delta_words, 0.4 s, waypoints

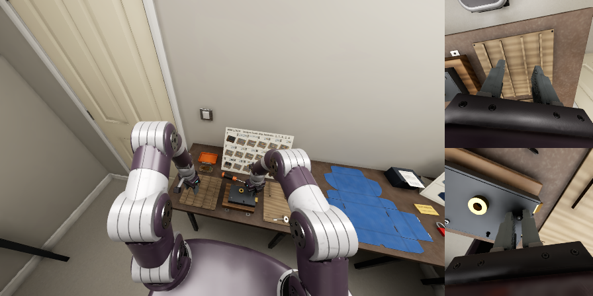R 170 770 416, 0 100 0, 94 0 34, 15. L -159 700 400, 1 100 0, -85 1 53, 46. Base. Camera 1746, 0 70 71, 100 0 0

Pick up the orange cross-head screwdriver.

R right 3 up 10 near 2 tipaway 0 L right 8 down 3 away 7 tipnear 1 ccw 4 tipright 1 close 1 B500500501
